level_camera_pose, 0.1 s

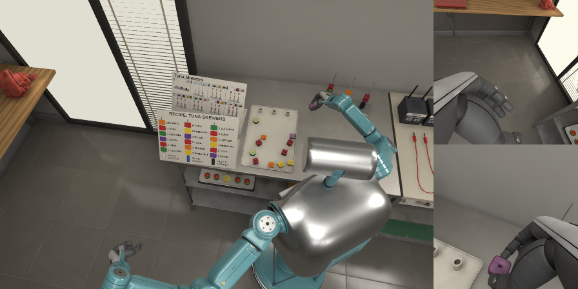R 435 1271 1008, -44 89 9, 21 1 98, 15, tips 15 26 124, 15 67 125, 6 44 66. L -366 1092 257, 41 67 62, 90 -42 -14, 36, tips 15 -21 125, 21 -72 126, 4 -72 125. Base. Camera 1433, -5 85 52, 100 6 0
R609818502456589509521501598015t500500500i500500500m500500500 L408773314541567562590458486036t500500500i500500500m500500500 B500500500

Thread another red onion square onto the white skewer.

R619813511456589512527500596000t500502499i500497500 Lm501500500
